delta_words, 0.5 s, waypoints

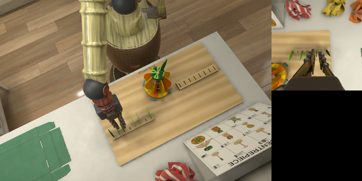R -146 888 164, 13 96 -26, -90 0 -44, 13. Camera 1028, -8 94 34, 100 8 0

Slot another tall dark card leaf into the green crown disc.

R down 50 away 2 tipaway 0
